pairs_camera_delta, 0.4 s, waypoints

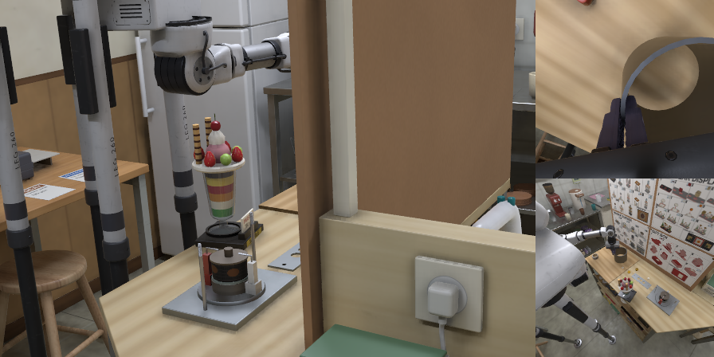R 224 -59 1657, 5 95 30, 25 28 -93, 5. Base. Camera 551, -6 -95 -29

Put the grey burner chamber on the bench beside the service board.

position x=+3 y=+31 z=+12 rotation rx=-0.8 ry=-0.2 rz=-0.6 grip=-5 | base forward=+0 left=+0 turn_left=+0.0
